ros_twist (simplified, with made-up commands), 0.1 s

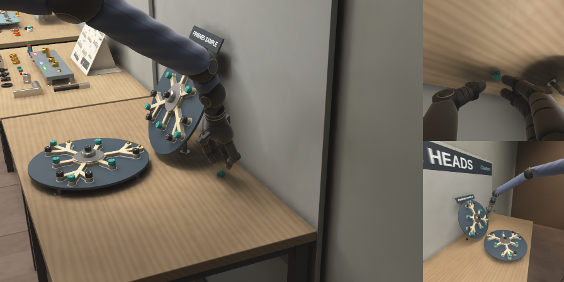R 727 -815 73, 35 13 -93, 13 97 19, 30, tips 0 -27 177, 15 25 178, -15 26 178. Base. Camera -596 -1780 822, 73 56 -39, 60 -80 -2

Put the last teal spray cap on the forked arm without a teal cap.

twist: {linear: {x: 0.015, y: 0.020, z: -0.014}, angular: {x: -0.18, y: 0.83, z: -0.44}}
gripper: {position: 0.030}
thumb: {thumb_x: 0.000, thumb_y: 0.000, thumb_z: 0.000}
index: {index_x: 0.000, index_y: 0.000, index_z: 0.000}
middle: {middle_x: 0.000, middle_y: 0.000, middle_z: 0.000}
cmd_vel: {linear: {x: -0.001, y: -0.001}, angular: {z: -0.02}}
